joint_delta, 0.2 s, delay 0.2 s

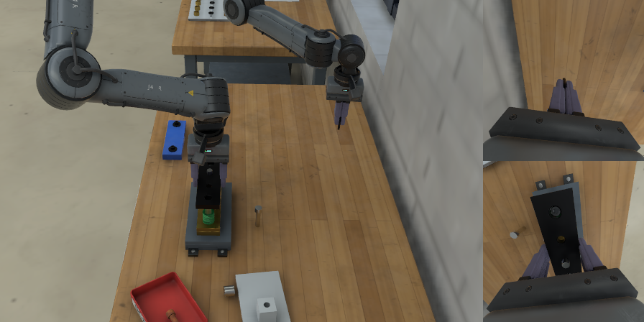R joints 36 38 -84 103 -67 -46 10, 276 -152 130, 0 0 -100, -73 -68 0, 56. L joints -9 0 -3 99 41 -90 89, 359 281 142, 0 0 -100, -80 -60 0, 5. Torso joints 730. Base. Camera 991 -834 963, -53 59 -62, 73 68 2

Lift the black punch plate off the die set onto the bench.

R573395440490423517653490 L501500499499500501500495 B500500500
